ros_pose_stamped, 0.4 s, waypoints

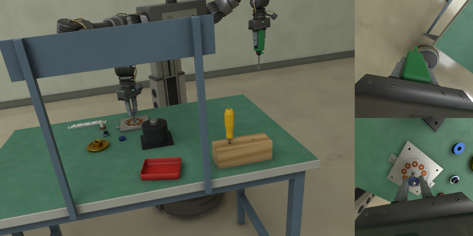R 370 -433 68, 1 0 -100, 47 -88 1, 28. L 395 317 254, 0 0 -100, 0 -100 0, 42. Base. Camera 1594 -835 575, -81 42 -41, 49 86 -10
right_pose: {position: {x: 0.3696, y: -0.4328, z: 0.0680}, orientation: {x: 0.970, y: 0.245, z: 0.003, w: 0.002}}
right_gripper: {position: 0.0280}
left_pose: {position: {x: 0.3947, y: 0.3172, z: 0.2541}, orientation: {x: 1.000, y: 0.000, z: 0.000, w: 0.002}}
left_gripper: {position: 0.0418}
base: {forward: 0.0000, left: 0.0000, turn_left: 0.000}

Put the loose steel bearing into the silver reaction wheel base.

right_pose: {position: {x: 0.3701, y: -0.4330, z: 0.0592}, orientation: {x: 0.761, y: 0.649, z: 0.001, w: -0.001}}
right_gripper: {position: 0.0186}
left_pose: {position: {x: 0.3957, y: 0.3167, z: 0.2552}, orientation: {x: 1.000, y: 0.000, z: -0.001, w: 0.002}}
left_gripper: {position: 0.0301}
